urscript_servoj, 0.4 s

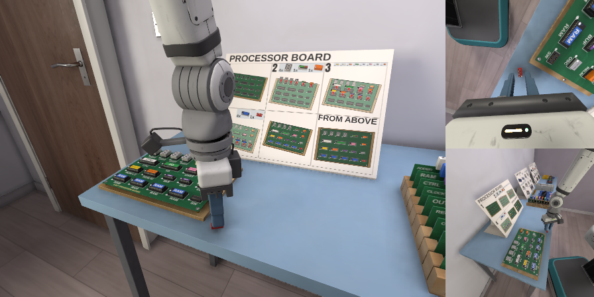R joints 31 30 134 -2 16 -129, 375 -191 36, -1 -1 -100, 99 17 -1, 22. Torso joints 485. Base. Camera 46 -226 324, 90 5 -44, 2 -100 -6
servoj([0.5384, 0.5150, 2.3437, -0.0323, 0.2875, -2.2489])
rq_move(203)
set_torso([0.485])
set_base([0.000, 0.000, 0.0000])

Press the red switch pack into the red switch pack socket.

servoj([0.5365, 0.5641, 2.3371, -0.0379, 0.2447, -2.2410])
set_base([0.000, 0.000, -0.0006])
